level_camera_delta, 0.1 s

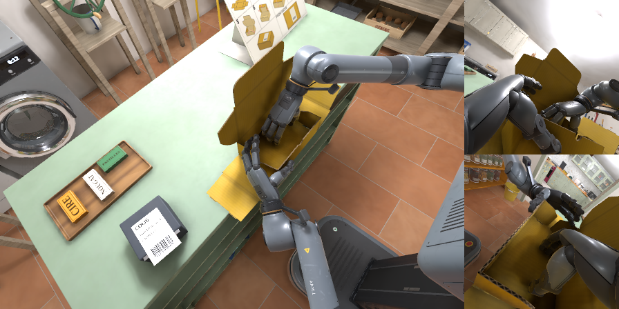R 113 628 427, 0 100 0, -68 0 -74, 70, tips 16 3 123, 28 90 124, 6 88 124, -16 90 121. L 66 566 319, 38 6 92, 81 46 -37, 96, tips 18 17 119, 29 -109 122, 6 -110 122, -18 -107 121. Base. Camera 646, -7 87 48, 100 8 0

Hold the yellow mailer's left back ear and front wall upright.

R501518502499499497499t501502501i500500500m500502501r500500500 L495512504497500495499t500501500i500499500m500500500r500502501 B500500500
